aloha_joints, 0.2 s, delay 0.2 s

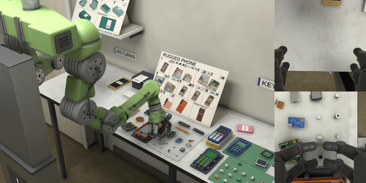R joints -2 -19 52 65 123 122 -41, 454 -251 27, 0 -26 -97, -100 1 0, 9, tips 18 -13 130, 18 12 130, -18 13 130, -18 -13 130. L joints 19 0 76 28 131 133 -158, 532 357 164, 0 0 -100, 0 -100 0, 126, tips 18 74 147, 18 -74 147, -18 -74 147, -18 74 147. Torso joints 782. Base. Camera -617 -1088 1077, 63 59 -50, 66 -75 -3
[0.339, 0.004, 1.333, 0.494, 2.291, 2.314, -2.760, 1.00, 0.018, 0.074, 0.147, 0.018, -0.074, 0.147, -0.018, -0.074, 0.147, -0.018, 0.074, 0.147, -0.032, -0.337, 0.904, 1.142, 2.146, 2.123, -0.722, 0.07, 0.018, -0.013, 0.130, 0.018, 0.012, 0.130, -0.018, 0.013, 0.130, -0.018, -0.013, 0.130, 0.782, 0.000, 0.000, 0.000]

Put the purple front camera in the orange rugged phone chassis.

[0.340, 0.004, 1.333, 0.494, 2.291, 2.314, -2.760, 1.00, 0.018, 0.074, 0.147, 0.018, -0.074, 0.147, -0.018, -0.074, 0.147, -0.018, 0.074, 0.147, -0.032, -0.316, 0.860, 1.132, 2.175, 2.074, -0.685, 0.03, 0.018, -0.009, 0.130, 0.018, 0.009, 0.130, -0.018, 0.009, 0.130, -0.018, -0.009, 0.130, 0.782, 0.000, 0.000, 0.000]
